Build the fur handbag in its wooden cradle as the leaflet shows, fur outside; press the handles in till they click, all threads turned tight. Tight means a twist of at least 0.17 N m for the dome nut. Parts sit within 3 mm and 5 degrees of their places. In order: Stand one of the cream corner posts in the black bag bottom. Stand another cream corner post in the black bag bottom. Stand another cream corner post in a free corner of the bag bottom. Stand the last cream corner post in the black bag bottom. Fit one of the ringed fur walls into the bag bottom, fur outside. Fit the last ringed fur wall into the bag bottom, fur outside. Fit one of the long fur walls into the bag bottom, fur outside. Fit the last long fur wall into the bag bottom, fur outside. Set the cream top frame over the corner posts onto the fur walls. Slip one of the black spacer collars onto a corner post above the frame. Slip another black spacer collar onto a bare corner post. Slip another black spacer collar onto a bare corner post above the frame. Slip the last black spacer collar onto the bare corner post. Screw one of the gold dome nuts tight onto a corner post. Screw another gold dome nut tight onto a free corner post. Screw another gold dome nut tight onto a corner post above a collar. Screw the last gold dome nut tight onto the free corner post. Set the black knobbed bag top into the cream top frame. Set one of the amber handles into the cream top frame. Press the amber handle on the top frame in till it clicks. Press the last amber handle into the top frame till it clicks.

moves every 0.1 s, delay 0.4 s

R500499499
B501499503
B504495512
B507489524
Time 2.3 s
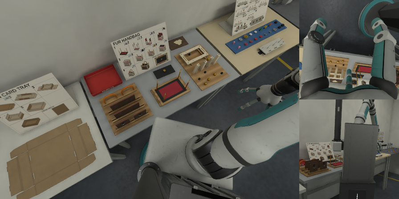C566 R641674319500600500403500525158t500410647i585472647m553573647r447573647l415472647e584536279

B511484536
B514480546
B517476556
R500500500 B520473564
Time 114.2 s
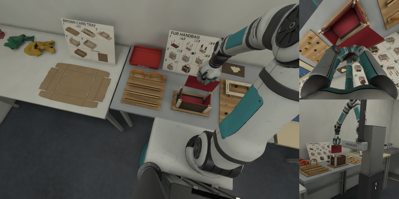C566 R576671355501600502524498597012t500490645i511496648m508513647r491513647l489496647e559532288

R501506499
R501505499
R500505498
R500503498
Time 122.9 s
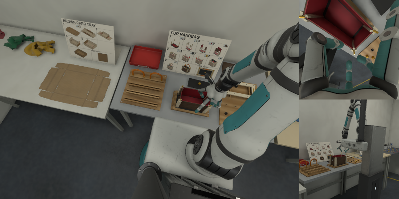C566 R587688331500600500584501446046t500466636i613463629m517524633r483524632l388463629e567534290

R508504494500517500500t500502498i501500499
R506504495500513500500t500505498
R504504496500509500500
R503505497500506500500
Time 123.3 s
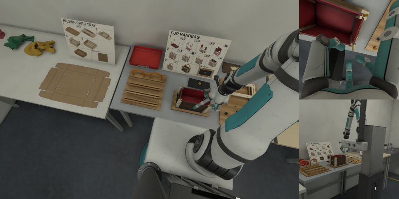C566 R591690327500600500559500419038t500469635i612464630m515520632r485520631l389464630e570535290

R502507498
R501507499
R500505499
R500503499
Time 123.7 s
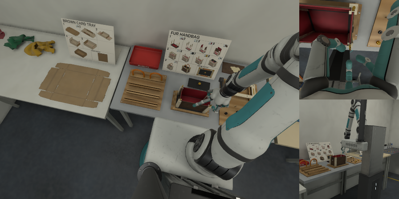C566 R593692326500600500543500410038t500473633i613464629m516522633r484522632l387463629e572536291

hold
hold
R500503499
R500509499500499500500
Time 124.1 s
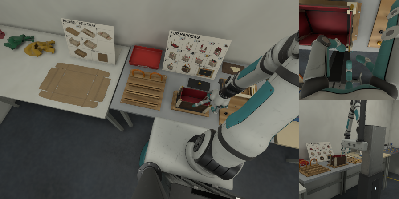C566 R594695326500600500542500409038t500473633i613464629m516522633r484522632l387463629e574538293

R500515500500498500500
R500517501500498500500
R500517500
R500515499
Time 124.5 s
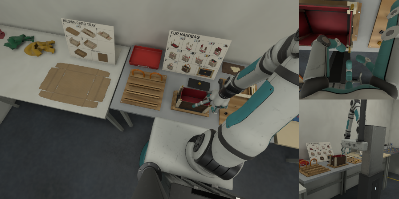C566 R594697326500600500542500409038t500473633i613464629m516522633r484522632l387463629e574538294

R500512498
R500509499
R500505499
hold
